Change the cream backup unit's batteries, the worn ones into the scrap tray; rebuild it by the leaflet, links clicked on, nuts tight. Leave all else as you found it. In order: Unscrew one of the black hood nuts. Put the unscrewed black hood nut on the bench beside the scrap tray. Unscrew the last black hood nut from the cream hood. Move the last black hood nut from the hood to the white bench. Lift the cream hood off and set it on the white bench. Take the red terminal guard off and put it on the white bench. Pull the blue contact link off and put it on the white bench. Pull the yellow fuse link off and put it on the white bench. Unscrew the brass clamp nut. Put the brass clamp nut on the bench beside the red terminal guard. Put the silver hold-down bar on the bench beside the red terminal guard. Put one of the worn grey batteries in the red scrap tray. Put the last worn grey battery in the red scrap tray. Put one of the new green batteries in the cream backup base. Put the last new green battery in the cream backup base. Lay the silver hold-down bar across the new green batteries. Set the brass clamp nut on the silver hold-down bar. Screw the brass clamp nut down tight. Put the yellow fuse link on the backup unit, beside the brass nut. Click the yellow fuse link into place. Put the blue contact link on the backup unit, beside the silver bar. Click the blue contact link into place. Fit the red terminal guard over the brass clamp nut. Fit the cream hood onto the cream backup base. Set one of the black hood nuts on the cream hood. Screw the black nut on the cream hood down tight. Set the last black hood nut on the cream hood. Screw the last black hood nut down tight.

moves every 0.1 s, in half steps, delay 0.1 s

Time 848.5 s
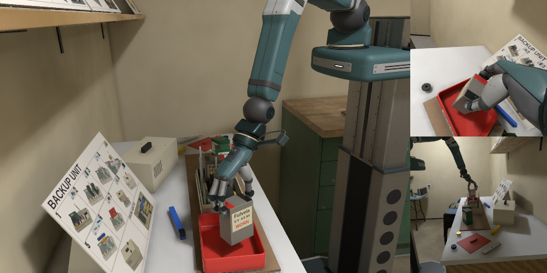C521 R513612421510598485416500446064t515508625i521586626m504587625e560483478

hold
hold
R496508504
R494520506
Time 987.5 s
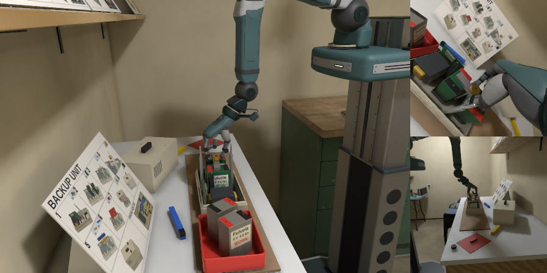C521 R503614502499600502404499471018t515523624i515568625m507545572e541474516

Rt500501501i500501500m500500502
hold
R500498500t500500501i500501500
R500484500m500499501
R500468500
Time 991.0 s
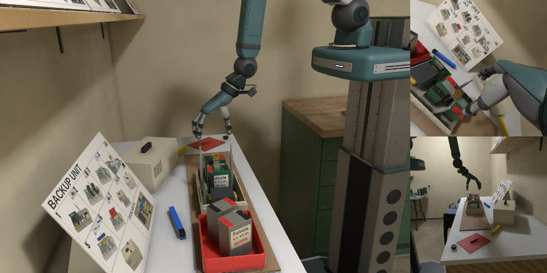C521 R501595507498600501403498477082t515500625i521596626m504598626e550458520

R460524599498528502500t500509500i500490500m500488500
R462532603498528504500t500512500i500490500m500488500
R462534603498528504500t500511500i500489500m500488500
R462534603498526504500t500509500i500489500m500488500
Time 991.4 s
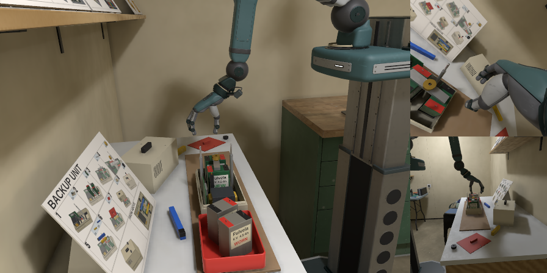C521 R493601526497600499400497495055t515513625i521582626m504584626e545462531

R462534605498526504500t500509500i500488500m500488500
R462534605498526504500t500509500i500494500m500489500
R462534605498524504500t500504500i500494500m500494500
R462534603498524506500i500498500m500499500
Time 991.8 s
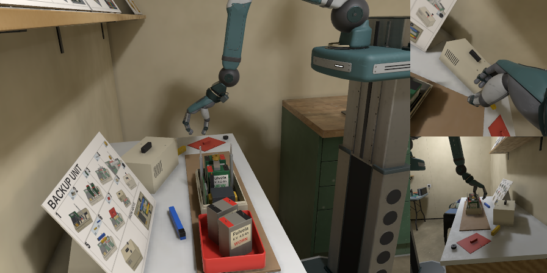C521 R485608546494600498401495514031t515524625i521571626m504569626e540470543

R464534603498522506500t501504499i500494499m500498499
R464534603498522506500t500502500i500499500m500499500
R462534605498522504500m500499500
R462534603500520504500i500501500
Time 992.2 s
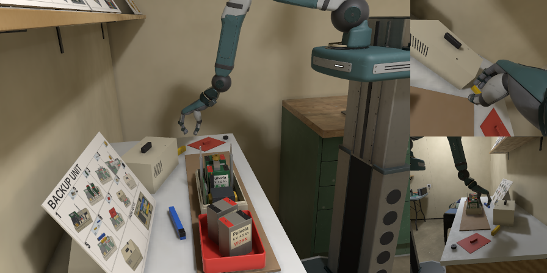C521 R477615566491600498405492530026t515526625i521567626m504567625e538480554

R464538603500518506500
R466542599500518506500
R468550595498518506500
R472558583500514504500
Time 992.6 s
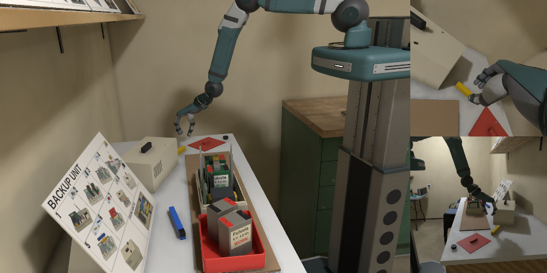C521 R469623586487599498410489542026t515526625i521567625m504568625e538492565

R477564566500510504500
R485556540500506502500
R494542520500504502500
R498522506
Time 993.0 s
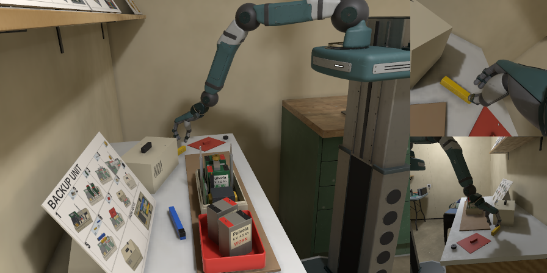C521 R465635598486599498413489548026t515526625i521567625m504568625e538508571

R500508502
hold
hold
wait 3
R502516500
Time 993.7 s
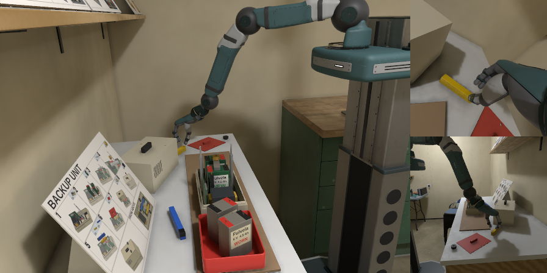C521 R465637598485599499414488549026t515526625i521567625m504568625e538511571

R502532498
R502540498
R500536500
R502522500
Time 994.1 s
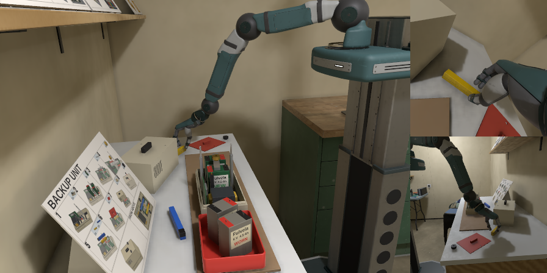C521 R465643598486599499413488549026t515526625i521567625m504568625e538516571

R502508500
hold
hold
Rt500507500i500495500m500495500
hold
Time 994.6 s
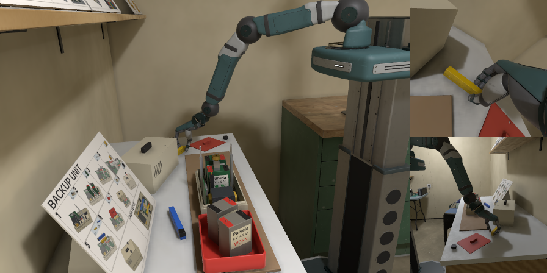C521 R465645598485599499414488549026t515526625i521567625m504567625e539519571

Rt500507500i500495500m500495500
Rt500506500i500495500m500494500
Rt500506500i500495500
Rt500504498i500498499m500499499
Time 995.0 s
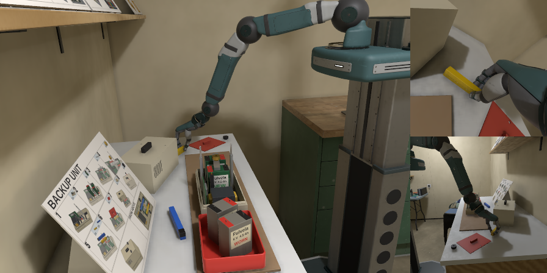C521 R465644598485599499414488549013t515533625i521561626m504561626e539519571

Rt501512496i499494498m500498498
Rt502518493i499490496m500495497
Rt502520493i499488496m501494497
Rm501493497
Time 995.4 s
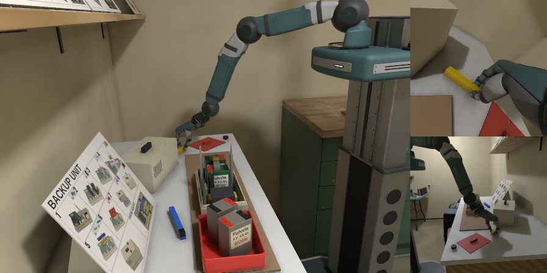C521 R465645598485599499414488549011t515535624i521561625m504561625e539519571

hold
hold
R500482500
R502458498
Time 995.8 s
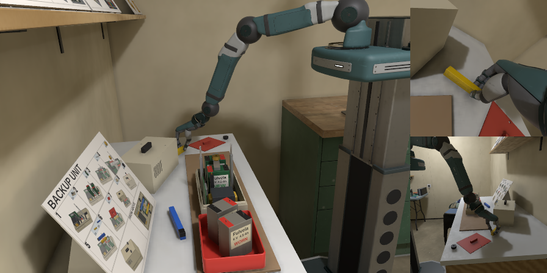C521 R466644598485599499414488549011t515535624i521561625m504561625e539519571

R516432488
R533420471500498500500
R553420451500496500500
R567432437500494500500
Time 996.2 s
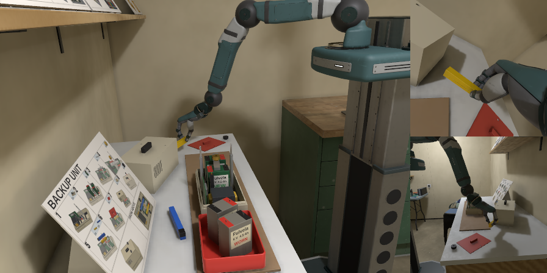C521 R470631594485599499413487548011t515535624i521561625m505561625e538505570

R572446424500492500500
R572452418500490498500
R570458412500488498500
R566460407500486498500
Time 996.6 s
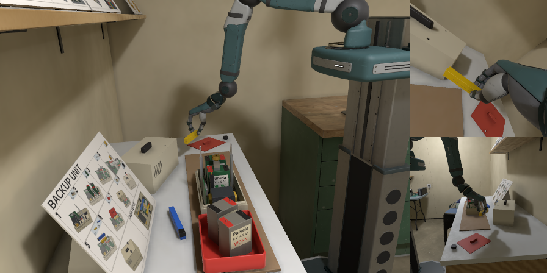C521 R485619579485599498410487543011t515535624i521561625m505561625e539487565

R562462403500484498500
R556462399500482500500
R550462395500480500500
R546462393500478498500
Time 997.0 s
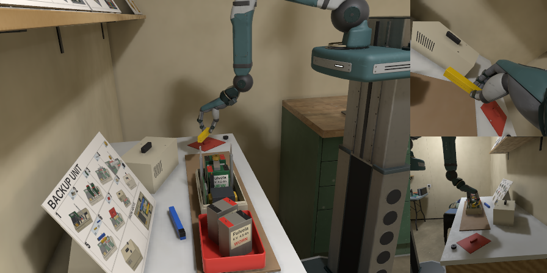C521 R497611560485599497406486532011t515535624i521561625m505561625e540476556

R540462389500476498500
R536464387500474500500
R530466385500472500500
R524468383500470500500
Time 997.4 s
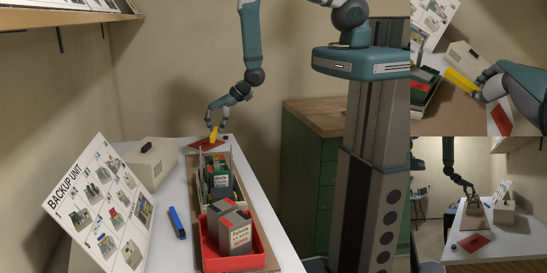C521 R505603539486599495402487515011t515535624i521561625m505561625e542468543

R517478380498470500500
R513494382498470500500
R508526406500476498500
R505552436500484498500
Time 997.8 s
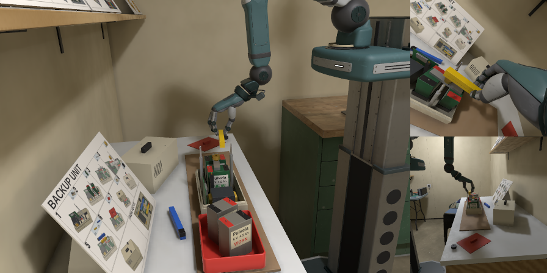C521 R509600517487599492401486494011t515535624i521561625m505561625e544464528

R501558466498492500500
R500548486
R500528494
R502510498
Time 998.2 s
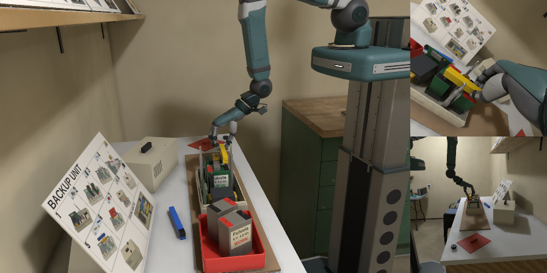C521 R509611511488599491401487490011t515535624i521561625m505561625e540474522

hold
hold
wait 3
R500502500500500498500
R498506500
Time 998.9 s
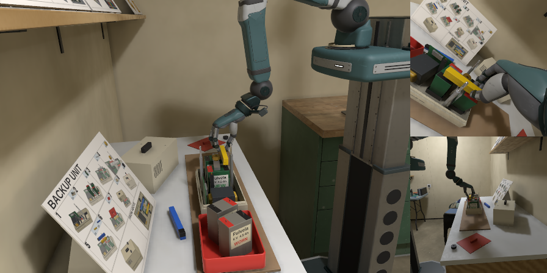C521 R509611510488599491401487490011t515535624i521561625m505561625e539475521

R498510498500500496500
R500510498
R500510500
R500510500
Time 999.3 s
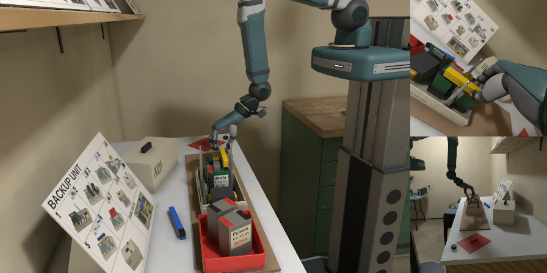C521 R509613510490599491401489490011t515535624i521561625m505561625e539476521

R500510500
R500510500
R500508502
hold
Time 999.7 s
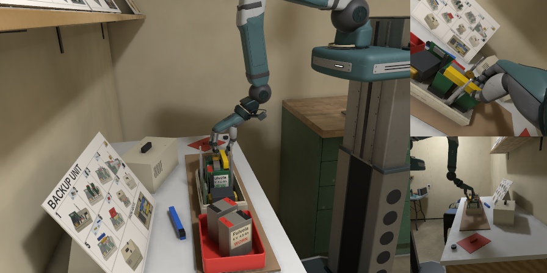C521 R509615510490599491401489490011t515535624i521561625m505561625e538478521

R500500500
Rt502518493i500487495m500494498
hold
hold
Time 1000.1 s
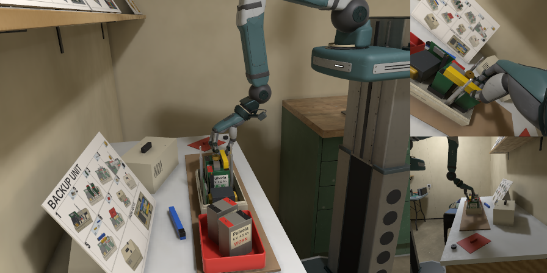C521 R509615510490599491401489490011t515535624i521560625m504561625e538478521

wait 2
Rt501510497i499493498m500497499
Rt500501500i500499500m500499500
Rt500498500i500502500m500502500
Rt500496500i500504500m500504500
Rt500493500i500507500m500507500
Rt500493500i500506500
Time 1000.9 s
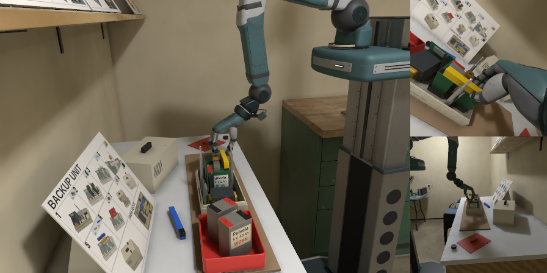C521 R509615510490599491401489490017t515531625i522564625m504564625e538478521

Rt500496500i500503500m500503500
Rm500499500
Ri499499500m500499500
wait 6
R500486500
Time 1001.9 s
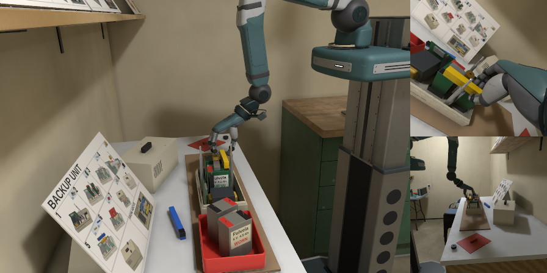C521 R509615510490599491401489490026t515526625i521567625m504567625e538478521

R502472500t500495500i500506500m500505500
R508464494502496498500t500494500m500506500
R516466484504492494500
R525482473508486490500
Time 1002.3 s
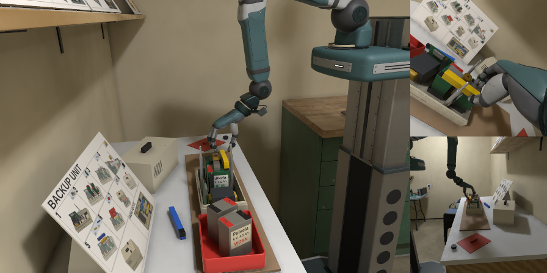C521 R509611510490599491401489489034t515523625i521572625m504571626e540474521

R529498469508484488500
R525508473508486488500
R518508482506490492500
R510504490
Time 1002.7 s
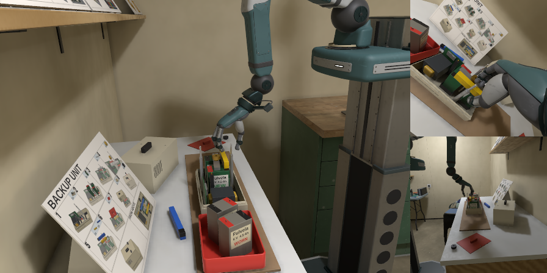C521 R515609505498600496402498479038t515520625i521573625m504573626e543469517

R504500496500498498500
hold
R500500498
hold
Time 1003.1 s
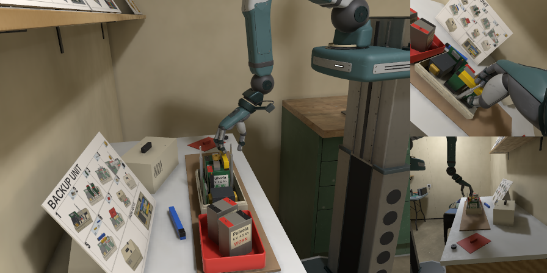C521 R516610504500600497403500476038t515520625i521573625m504573626e544469516

R500500500
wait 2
R500502500
R502506498
R502510498
R500512498
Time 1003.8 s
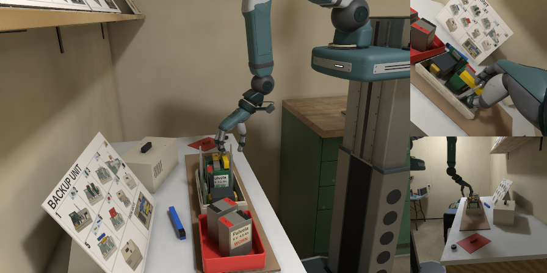C521 R517610503500600497403500476038t515520625i521573625m504573626e543469516

R500512500
R500510500
R502514500
R502518500
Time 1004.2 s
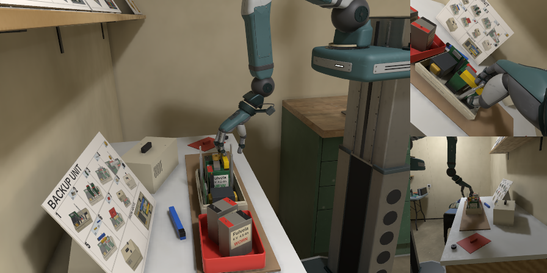C521 R516612503499600497403499476037t515520625i521573625m504572625e543471515

R502522500
R504524500i501501500m500502501
R504528500i501502501
R498502498500500500500m500504502
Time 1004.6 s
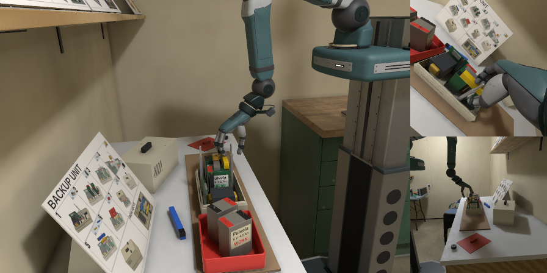C521 R516612503498600496403497476036t515520625i521572624m504571624e542472515

R498500498i501503502
Rm499504502
Ri499500500m500501501
hold
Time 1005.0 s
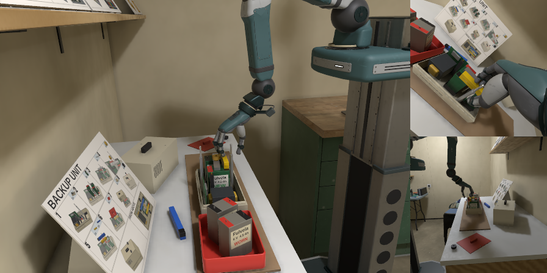C521 R515612503497600496403496476039t515520625i522574626m504574625e542472515

hold
R500496500i500499500
R502486500
R500478500
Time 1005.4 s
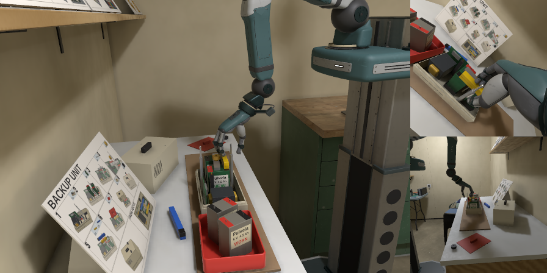C521 R515611503497600496403497476039t515520625i521573626m504574626e542472515

R500478500m500499500
R500488500
R500494500
hold
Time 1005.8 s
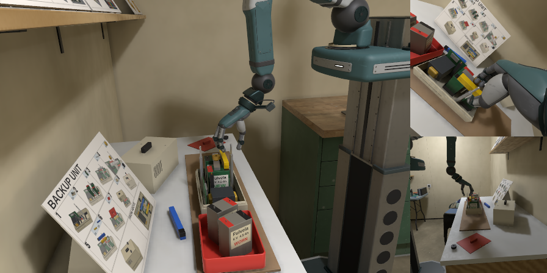C521 R516608503498600496403497476038t515520625i521573626m504574626e544468516

hold
R500484500
R500466500t500506500i500494500m500494500
R496444494
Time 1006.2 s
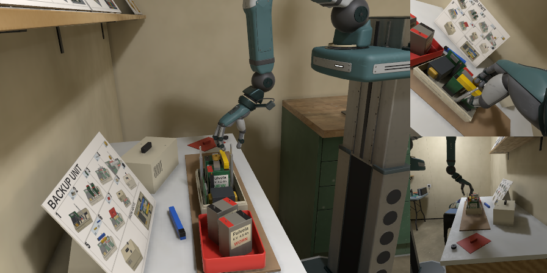C521 R515606503498600496403497476038t515520625i521573626m504573626e545467516

R490436486500498498500t500502500i500498500m500498500
R469456463498496498500t501506499i500495499m500497499
R449490441498494498500t500501500i500499500m500499500
R436522427496494498500t500501500m500499500
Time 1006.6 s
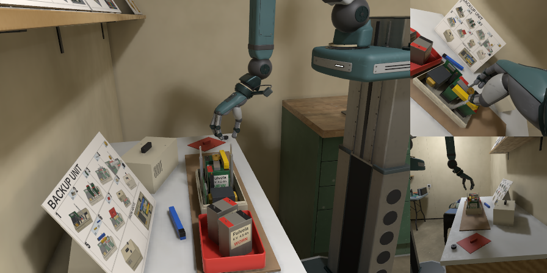C521 R512596498498600495403497475025t515527624i521566625m504568625e552457516

R434538423496494498500
R438548423496494498500i500501500
R438552425496496498500
R438554427496496498500
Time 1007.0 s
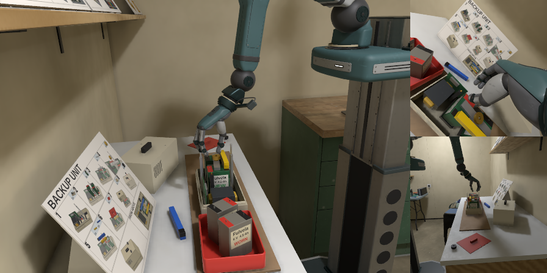C521 R498604483501600493404499471026t515526624i521567626m504567626e548466509

R438556425496496498500
R440556427496498500500
R442558429496498500500
R443564431496498500500
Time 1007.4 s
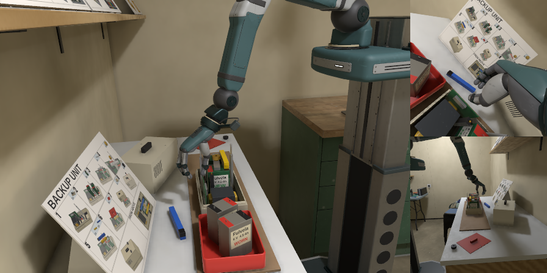C521 R486615468503600491405500469026t515526624i521568626m504567626e543481502

R445570435496500500500
R453574445496500500500
R463574457496500500500
R479562474
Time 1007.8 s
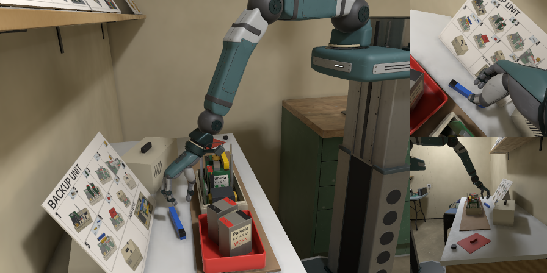C521 R475629455504599489405500468026t515526624i521568626m504567626e541500497

R490546488
R496524498
hold
hold
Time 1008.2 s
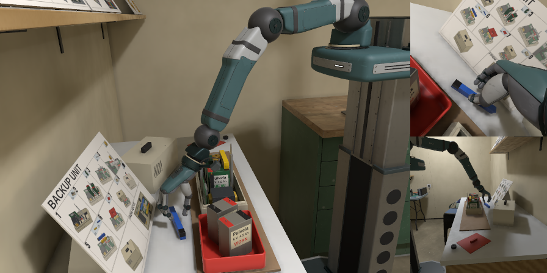C521 R473637453504599488405500468026t515526624i521568626m504567626e541513496

hold
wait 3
R500516500
R500530500
R502538500
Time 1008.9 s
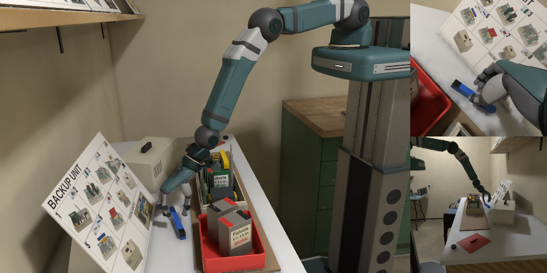C521 R473638453504599488405500468026t515526624i521568626m504567626e541514496

R500532500
R500520502
hold
R500500500
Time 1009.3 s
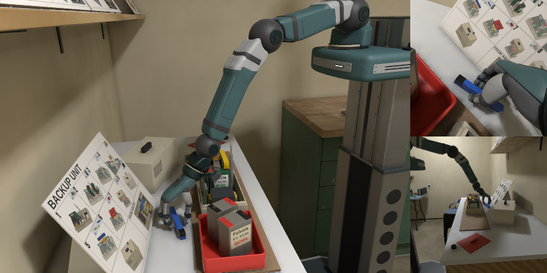C521 R473645453504599488405500468026t515526624i521568626m504567626e542521496

hold
Rt500505500i500494500m500494500
hold
Rt500505500i500493500m500494500
Rt500504500i500493500m500494500
